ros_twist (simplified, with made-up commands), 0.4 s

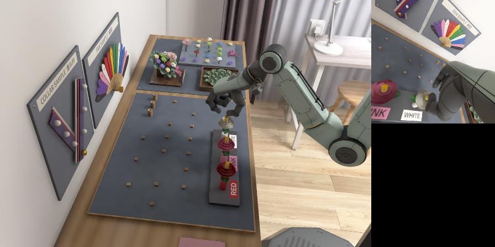R 517 23 136, -2 -2 -100, 100 8 -2, 7, tips 22 38 129, 24 75 131, 8 52 89, -13 48 79. Base. Camera 205 868 809, 37 -68 -63, -86 -50 4

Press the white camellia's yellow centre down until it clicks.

twist: {linear: {x: -0.001, y: 0.003, z: -0.028}, angular: {x: 0.00, y: 0.03, z: 0.00}}
gripper: {position: 0.006}
thumb: {thumb_x: 0.000, thumb_y: 0.000, thumb_z: 0.000}
index: {index_x: 0.000, index_y: 0.000, index_z: 0.000}
middle: {middle_x: 0.000, middle_y: 0.000, middle_z: 0.000}
ring: {ring_x: 0.000, ring_y: 0.000, ring_z: 0.000}
cmd_vel: {linear: {x: 0.000, y: 0.000}, angular: {z: 0.000}}
